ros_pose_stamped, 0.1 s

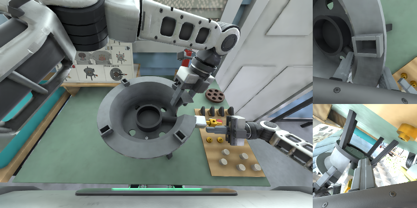R 300 -223 83, 8 99 -14, -71 -4 -70, 0. L 353 -84 202, -19 33 -92, 31 -87 -37, 44. Base. Head 0 52. Camera 115 0 497, 61 0 -79, 0 -100 0
right_pose: {position: {x: 0.2999, y: -0.2235, z: 0.0833}, orientation: {x: -0.684, y: 0.316, z: 0.226, w: 0.617}}
right_gripper: {position: 0.0000}
left_pose: {position: {x: 0.3530, y: -0.0841, z: 0.2020}, orientation: {x: -0.966, y: -0.173, z: 0.067, w: 0.182}}
left_gripper: {position: 0.0437}
base: {forward: 0.0000, left: 0.0000, turn_left: 0.000}
head: {pan: 0.000, tilt: 0.908}

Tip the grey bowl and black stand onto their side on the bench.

right_pose: {position: {x: 0.2999, y: -0.2235, z: 0.0836}, orientation: {x: -0.685, y: 0.317, z: 0.226, w: 0.616}}
right_gripper: {position: 0.0005}
left_pose: {position: {x: 0.3540, y: -0.0765, z: 0.2092}, orientation: {x: -0.970, y: -0.171, z: 0.071, w: 0.157}}
left_gripper: {position: 0.0344}
base: {forward: 0.0000, left: -0.0003, turn_left: -0.001}
head: {pan: 0.002, tilt: 0.906}
